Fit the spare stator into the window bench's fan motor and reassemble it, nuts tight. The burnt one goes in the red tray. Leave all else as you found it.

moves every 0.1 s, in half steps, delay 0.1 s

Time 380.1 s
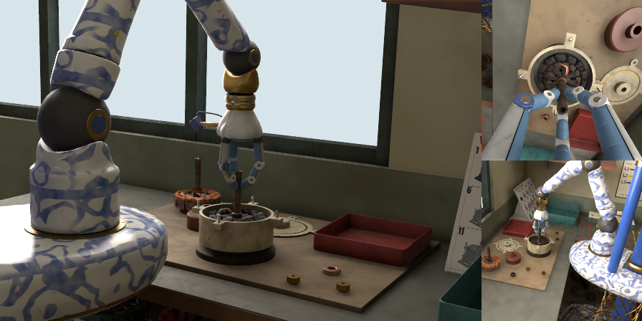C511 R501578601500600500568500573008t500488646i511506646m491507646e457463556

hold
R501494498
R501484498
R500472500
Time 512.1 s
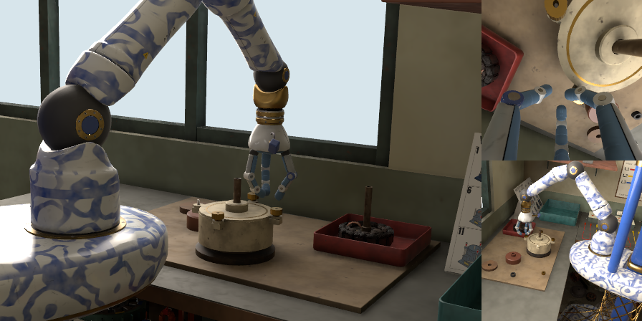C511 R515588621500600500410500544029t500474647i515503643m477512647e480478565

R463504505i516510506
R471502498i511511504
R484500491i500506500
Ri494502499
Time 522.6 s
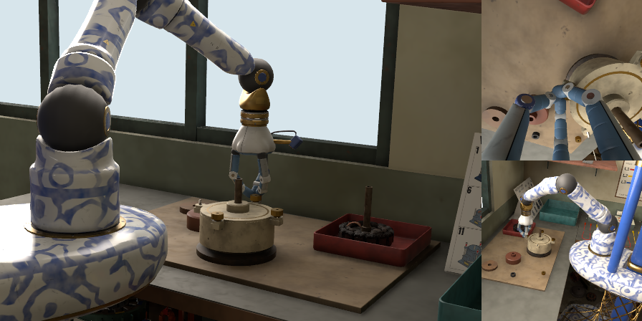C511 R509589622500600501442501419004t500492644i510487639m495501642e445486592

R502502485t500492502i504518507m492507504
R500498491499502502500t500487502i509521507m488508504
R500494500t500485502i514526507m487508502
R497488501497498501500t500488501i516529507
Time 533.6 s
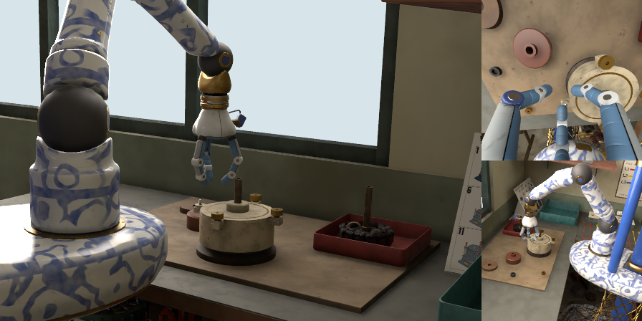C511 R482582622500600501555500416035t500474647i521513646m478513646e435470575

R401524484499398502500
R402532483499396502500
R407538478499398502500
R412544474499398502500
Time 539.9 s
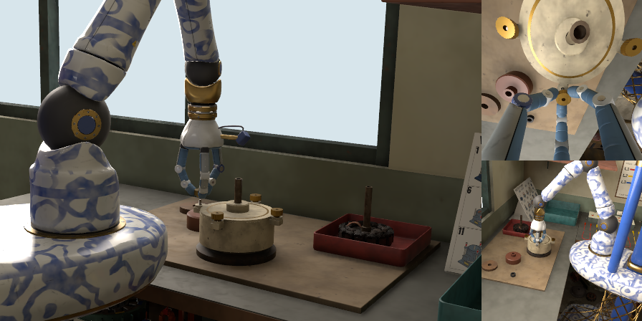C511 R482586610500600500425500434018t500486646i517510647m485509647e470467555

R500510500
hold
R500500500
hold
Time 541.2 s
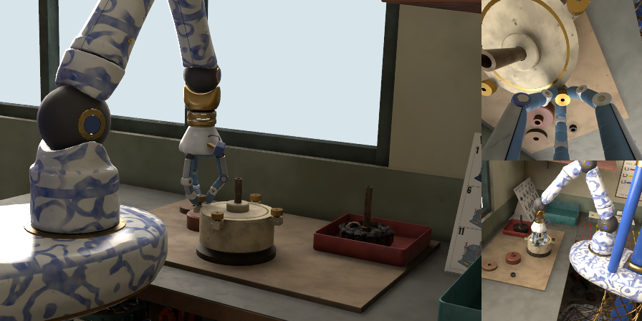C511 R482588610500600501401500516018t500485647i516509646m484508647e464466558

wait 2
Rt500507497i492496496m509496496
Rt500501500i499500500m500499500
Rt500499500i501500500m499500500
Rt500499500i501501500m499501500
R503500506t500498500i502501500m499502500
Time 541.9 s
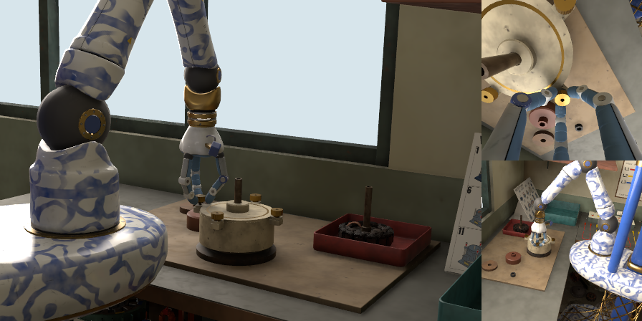C511 R481589610500600500402500518022t500483647i517509647m482508647e464466558

R506496517t500498499i503502500m498502500
R501496528t500492499i507504500m494504500
R496498537i504504499m496503500e495510522
R502500542e499514527
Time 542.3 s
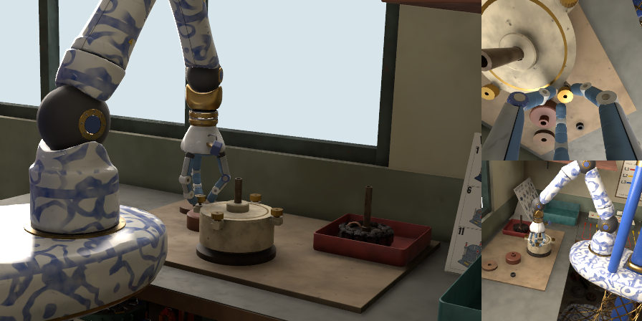C511 R482588613500600500402500518035t500477646i526514648m479511647e465467561

R516500541i499500498
R537500525m500501499
R547500501i499499500
R535500474i500497501m500501500
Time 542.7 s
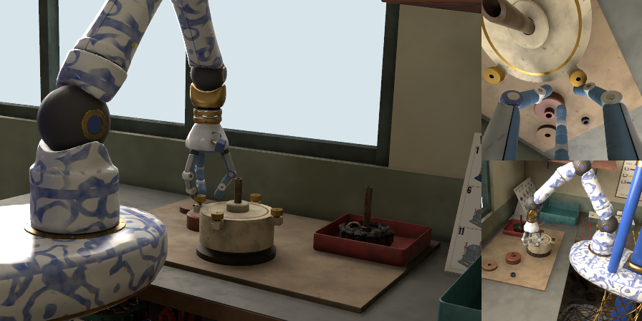C511 R486588620499600500402499518038t500474646i523518646m478512647e468470564

R516502454i501496501
R493502450i508495502
R476504461i513501504
R463504480i515504505
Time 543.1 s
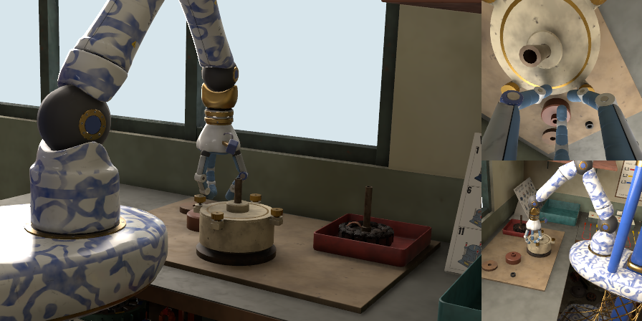C511 R489588613499600500402499518030t500474646i515507643m478513647e467467560

R462502499i513508505
R467502518i509507503
R479500530
R498500537i499504500
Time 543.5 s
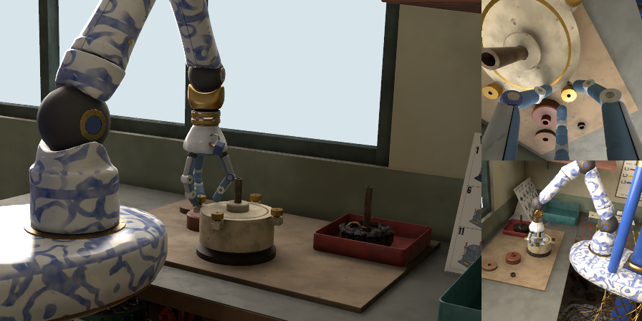C511 R482588614500600500402500518042t500474646i531513648m478513647e464467562

R515500538i495501499
R535500524i493500499
R546500503i493497498
R537500475i495496499
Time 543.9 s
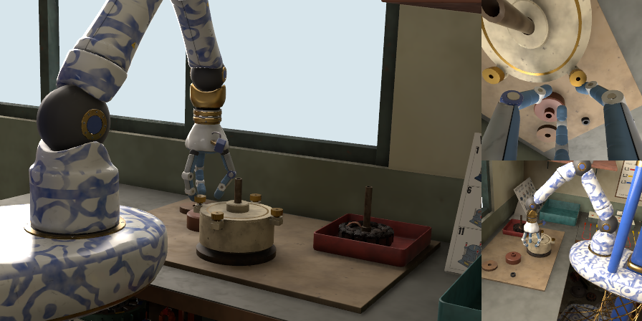C511 R486588620499600500402499518041t500474646i526519648m478513647e468470564

R517502452i497495499
R493502450i504495501
R475502463i510501503
R464504482i514504505
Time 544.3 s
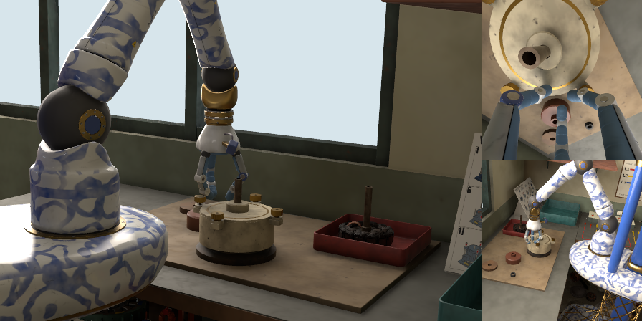C511 R489588613500600500402500518029t500474646i514507643m478513647e467468560

R460504498i513509505
R465502517i511509504
R478500531i504510502
R497500539i500505500
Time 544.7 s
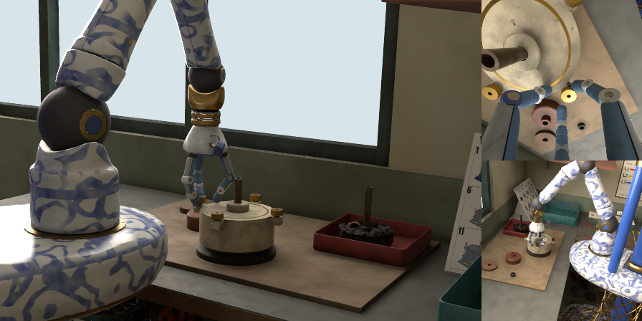C511 R482589614500600500402500518041t500474646i531513648m478513647e465468562

R515500538i497504500
R535500524i495500499
R547500501i494498499
R535500474i495495498
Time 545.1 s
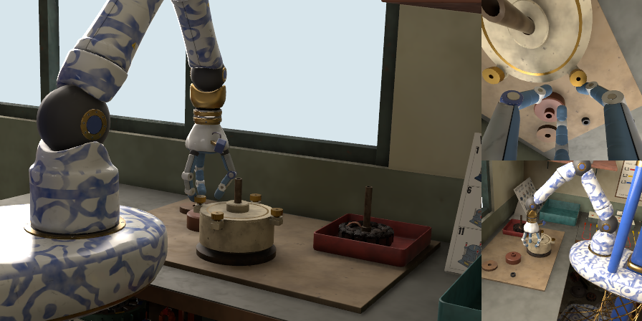C511 R486589620500600500402500518041t500474646i526520648m478513647e468471564

R516500454i498493499
R493502450i505495501
R476504461i511499503
R463504480i516502505
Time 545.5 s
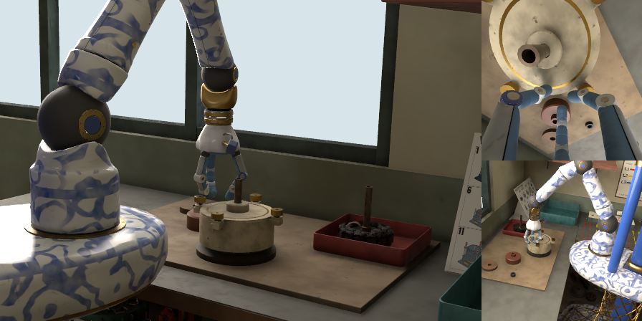C511 R489588613500600501402499518029t500474646i512508642m478513647e467468560

R460504498i517508506
R466504516i514512506
R478502531i507512503
R497500539500502500500i501507501
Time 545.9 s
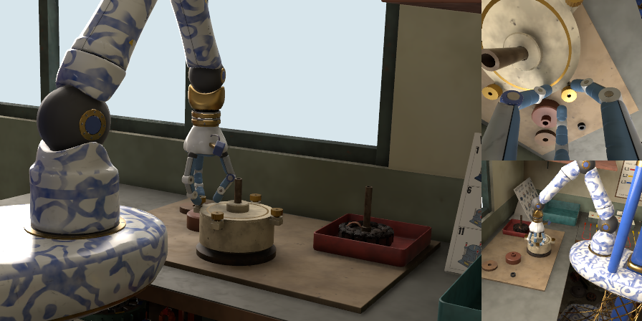C511 R482589614500600500402500518042t500474646i532512648m478513647e465468562

R513500539i498503500
R536500522i493499499
R547500501i492497499
R538500473i493494498
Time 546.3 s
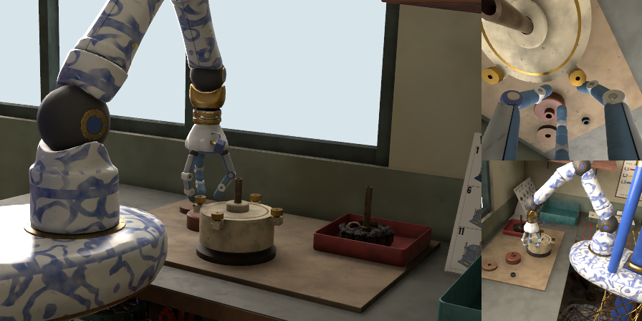C511 R486589620500600500402500518042t500474646i527520648m478513647e468471564

R516500454i498491499
R493502450i505493500
R475504463i510500503
R464504482i512504504
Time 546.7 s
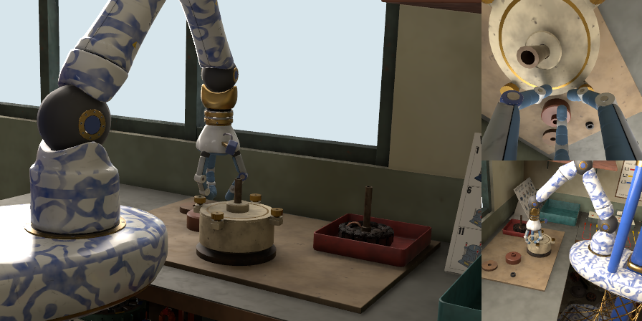C511 R489588613500600500402500519030t500474646i515506643m478513647e468468560

R461502497i512508505
R466502495i508510504
R476500489i503509502
R489500487i498503500
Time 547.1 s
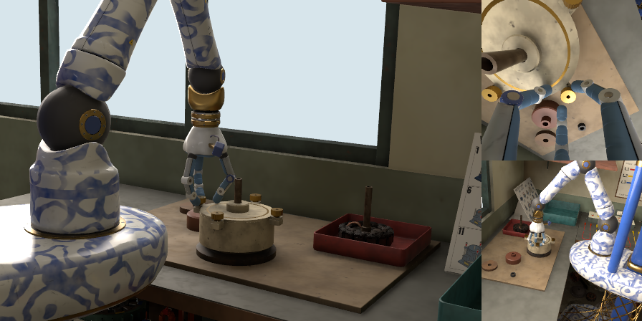C511 R482589611500600500402500518040t500474646i528513648m478513647e464466559

Ri495500499
Ri494498499
hold
R502498501
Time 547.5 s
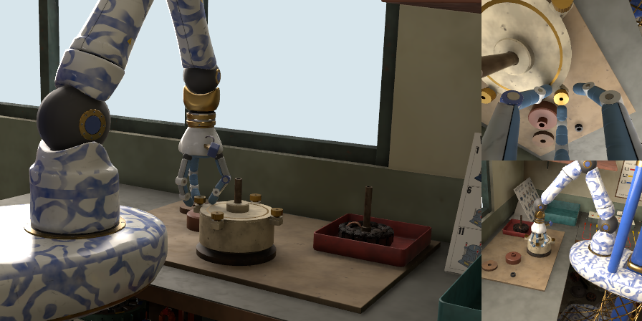C511 R481589610500600500402500518037t500474646i524514647m478513647e464466559

R505498507
R508500514
R503500524
R496500532
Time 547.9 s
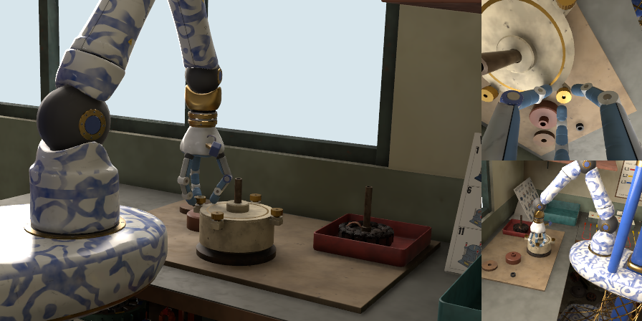C511 R482589612500600500402500518037t500474646i524513647m478513647e465467560

R501500539
R515500543i496498498
R537500525i496497498
R547500501
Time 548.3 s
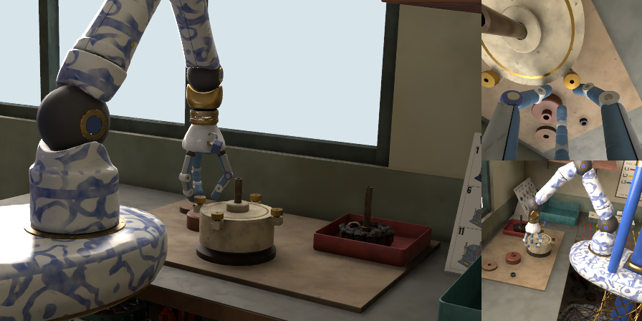C511 R484589620500600500402500518037t500474646i523514647m478513647e468470564

R538500473i500498500
R516500454i503497501
R492502452i507499502
R475502463i510501503
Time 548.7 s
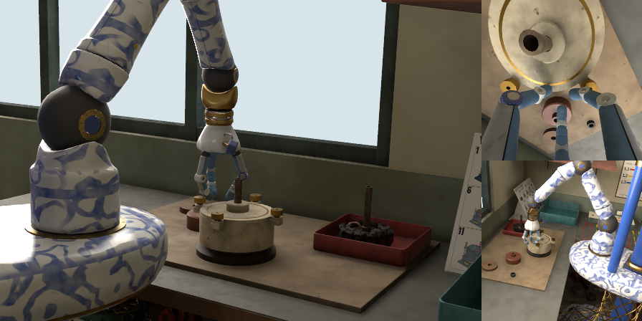C511 R490588615500600500402500519031t500474646i515509644m478513647e469469560

R464502482i510505504
R461500501i508507503
R467500518i505506502
R479500530
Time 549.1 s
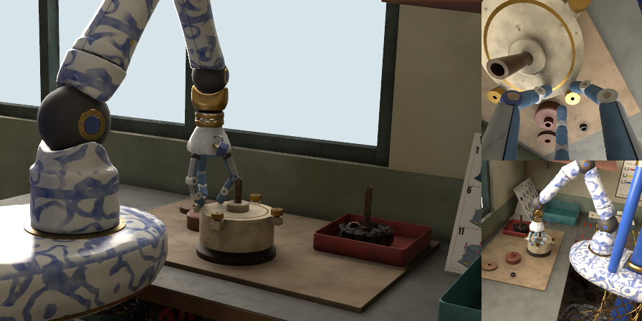C511 R483589612500600500402500518039t500474646i529511648m478513647e465467560

R498500537i497503500e499512527
R514500540i495502499
R536500527i493500499
R547500501i494498499
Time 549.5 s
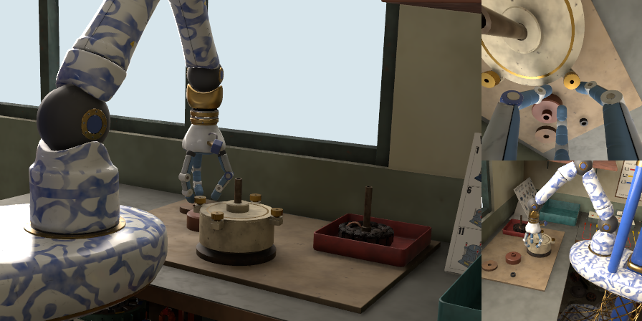C511 R484589620500600500402500518040t500474646i527516648m478513647e467470565

R535500474i497496499
R516500454i500493499
R492502452i506495501
R476502461i510500503
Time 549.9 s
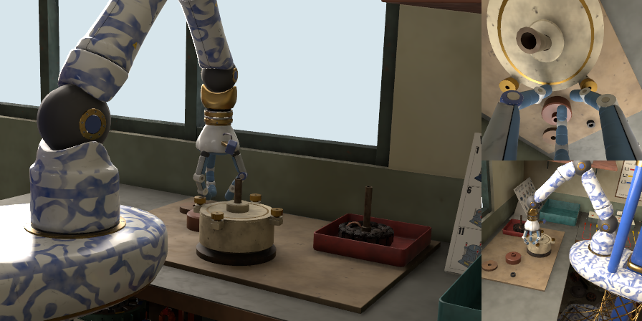C511 R490588615500600500402500519030t500474646i513511643m478513647e468468561

R465502481i512504504
R461502497i512508505
R466502495i509507503
R476500489i503509502
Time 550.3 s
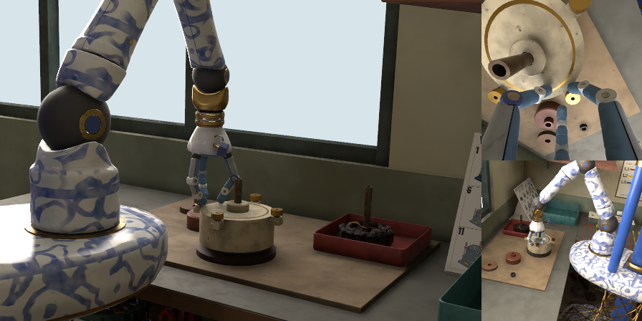C511 R483589611500600500402500518038t500474646i527509647m478513647e465466560

R488500489i498504500
Ri495501499
Ri495499499
hold
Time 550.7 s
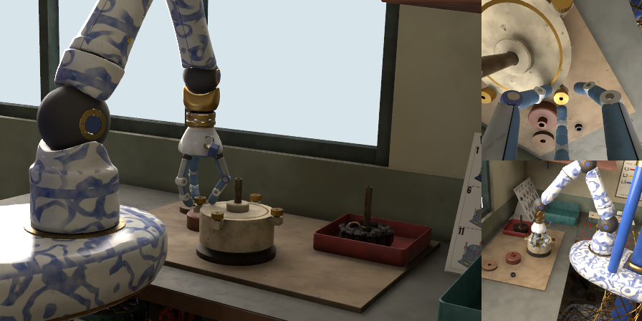C511 R481589610500600500402500518038t500474646i525514647m478513647e464466559

Rt500502500i497498499m503498499
Rt500504501i495497500m505497500
R500500500500502500500t500504500i495497500
Rt500505500i495497500m504498500
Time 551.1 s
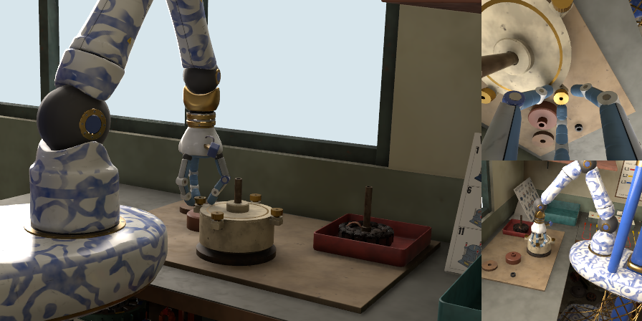C511 R481589610500600500402500519029t500477647i520511647m481511647e464466559

R500500500500504500500t500506500i495497500m505497500
R500500500500508500500i495497500
R500500500500520500500t500500499i495497500m504497500
R500500500500558500500t500504498i496498498m504497498
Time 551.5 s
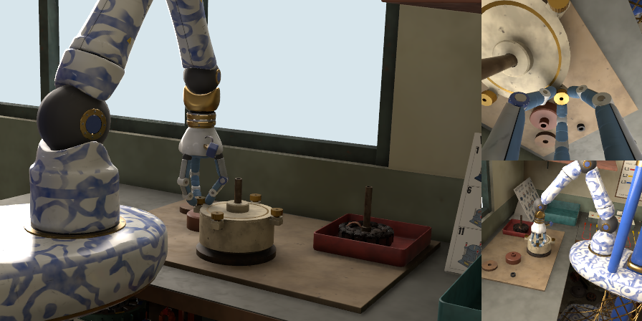C511 R481589610500600500403500526021t500481647i516509648m484509647e463466559

R500502500500598500500t500509496i490495494m510494494
R500502500500618500500t500514495i485492491m515491491
R500500500500622500500t500514494i483491490m516490490
R498500499500622500500
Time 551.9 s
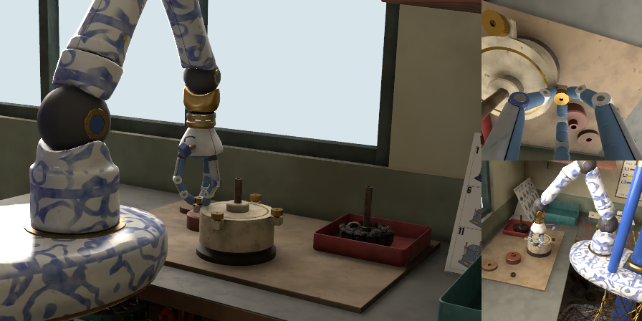C511 R481589610500600500451500587019t500483646i515508646m486509646e459465562

R498500499500620500500m516489490
R498500499500622500500
R498500499500622500500
R498500499500622500500
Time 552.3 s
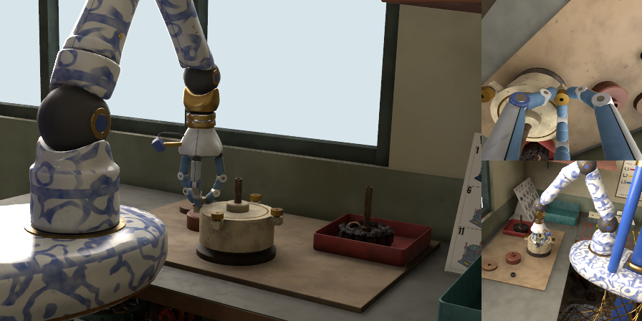C511 R481589610500600500537500593019t500483646i515508646m485509646e454465564

R498500499500622500500
R498500499500622500500
R498500499500624500500
R498500499500622500500e468504517
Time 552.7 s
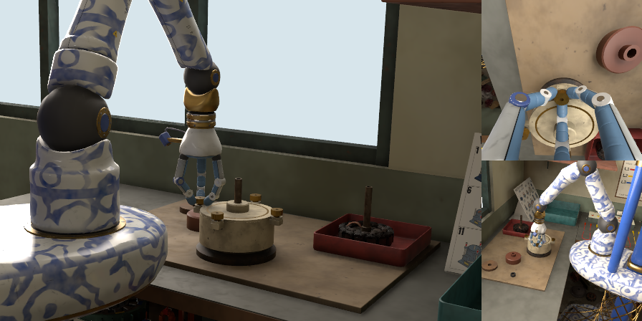C511 R481589610500600500596500529018t500483646i515509646m485509646e449466567

R498500499500622500500
R498500499500622500500
R498500499500620500500
R498500499500622500500
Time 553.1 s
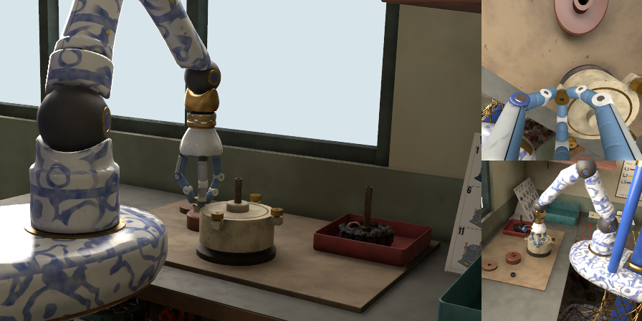C511 R481589610500600500583500444018t500483646i515509646m485509646e443467571

R498500499500614500500
R497500501500574500500
hold
R498500499498504499500i483492491m516488490
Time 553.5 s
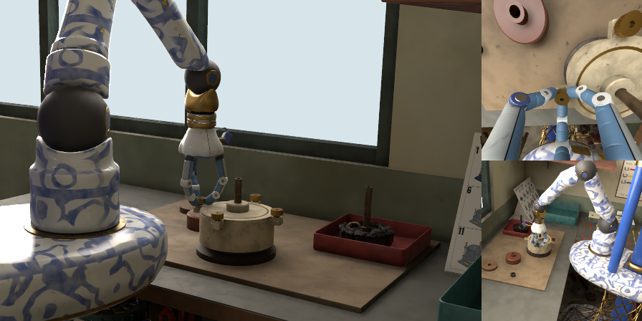C511 R481589610499600500541501409019t500483646i515509646m486509646e439468573

hold
hold
R498500499500534500500
R498500499500568500500
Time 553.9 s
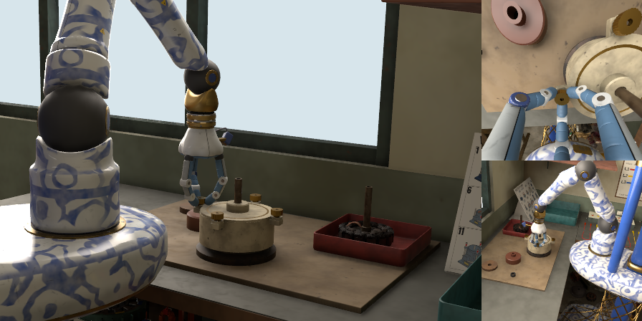C511 R481589610500600500533500405019t500483646i515509646m486509646e438468573

R501498498500584500500
R501500498500586500500
R501500498500588500500
R501498498500582500500
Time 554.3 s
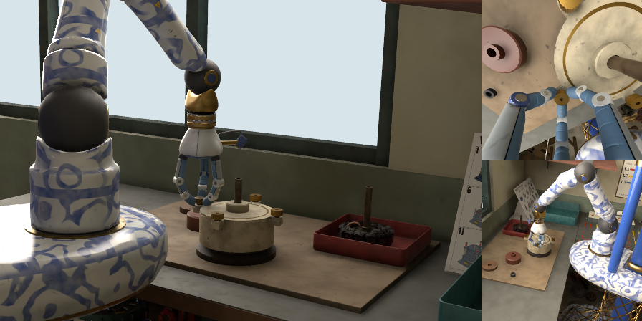C511 R481589610500600500471500404019t500483646i515509646m485509646e434470576

R501498498500552500500
hold
hold
hold
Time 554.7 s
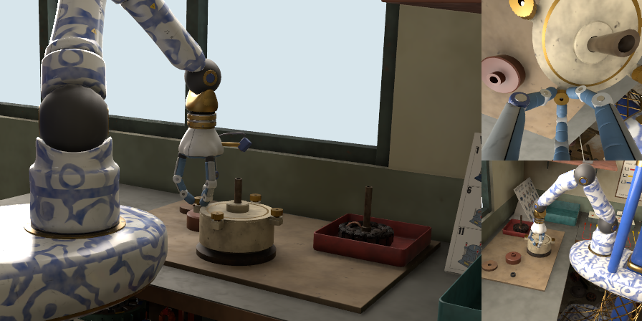C511 R482589610500600500450500414018t500483646i515509646m485509646e432471577

hold
hold
Rt500511495i485493492m515490492
R503500499500498500500t500505498i493497497m507495497
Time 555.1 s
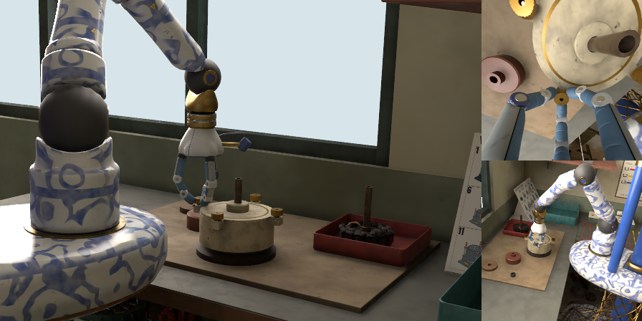C511 R482589610500600500450500413019t500483646i515509646m485509646e432471577

R501500498500494500500t500499500i501500500m500500499
R501498498498486499500t500499500i501500500m499500500
R501500498498450499500t500499500i502501500m499501500
R500500500500410500500t500498500i502501500m499501500
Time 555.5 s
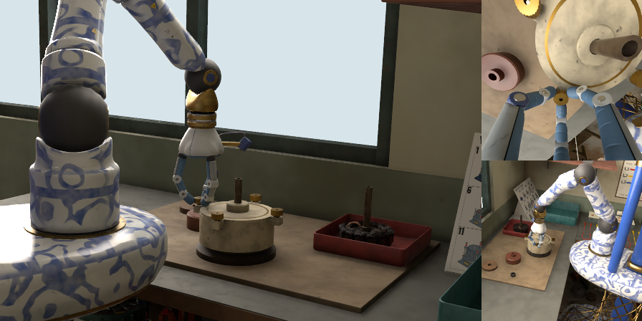C511 R482589610500600500465500406023t500481647i516509646m482509647e433471576

R500500500502392501500t500497500i504502500m498502500
R500498500500388500500t500496499i504502500m497502499
R500498500500388500500t500497500
R500500500500388500500i502501500m498501500
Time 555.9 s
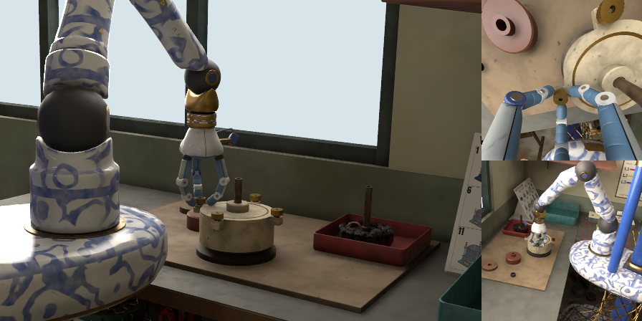C511 R482589610500600500543500410030t500476646i520512646m480511646e440468572

R500500500500388500500
R498500499499388502500
R498498499499388502500e520496488
R500498500500388500500
